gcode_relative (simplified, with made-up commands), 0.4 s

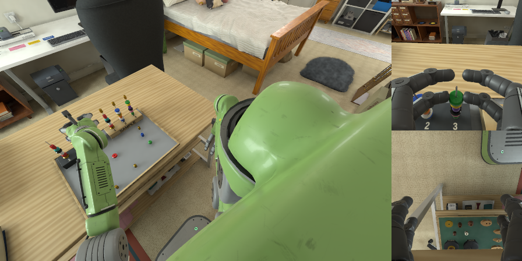R 286 -450 -5, 0 0 -100, 1 100 0, 126, tips 18 -74 147, 18 74 147, -18 74 147, -18 -74 147. L 728 -29 151, 91 -1 -41, -1 -100 0, 9, tips 18 14 129, 18 -11 129, -18 -18 131, -18 17 130. Base. Camera 82 -56 669, 40 -44 -81, -74 -68 0

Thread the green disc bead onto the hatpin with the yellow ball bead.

T2 G91 G1 X-7.3 Y-0.6 Z-0.1 A0.0 B0.0 C0.0 S14.6
T2 M100 (thumb) 0.0 3.1 0.0
T2 M100 (index) 0.0 -5.3 1.3
T2 M100 (middle) 0.0 -4.0 0.9
T2 M100 (ring) 0.0 3.9 0.8
